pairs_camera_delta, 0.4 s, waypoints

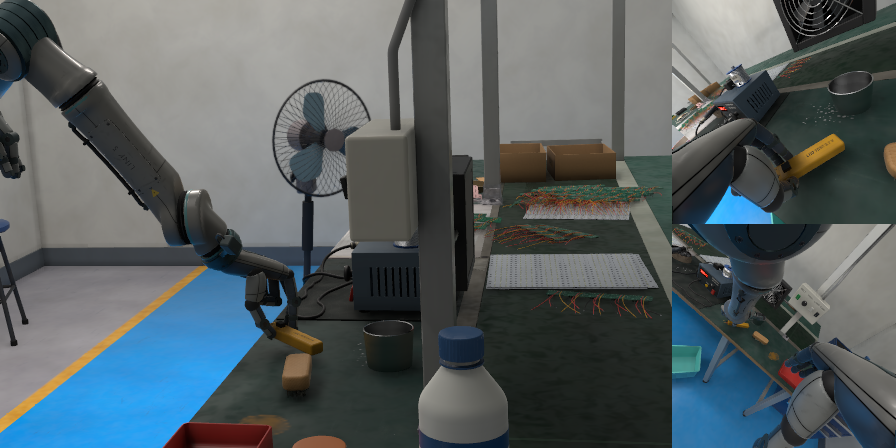R -454 -70 1248, 5 98 21, 99 -2 -14, 93, tips 15 -10 122, 21 103 119, 4 105 123, -13 105 119, -28 101 98. L -85 155 1497, 20 97 10, -77 22 -60, 19, tips 15 -31 122, 23 -65 123, 7 -64 123, -8 -29 71, -17 -30 62. Camera 492, -5 -98 -21

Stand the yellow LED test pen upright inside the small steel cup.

R: position x=+0 y=+0 z=+0 | L: position x=+16 y=-40 z=-6 rotation rx=+15.3 ry=+8.6 rz=-0.1 grip=-15 thumb thumb_x=+2 thumb_y=-16 thumb_z=-6 index index_x=-1 index_y=+6 index_z=-1 middle middle_x=-1 middle_y=+8 middle_z=-3 ring ring_x=+0 ring_y=+1 ring_z=-5 little little_x=+0 little_y=-1 little_z=-4
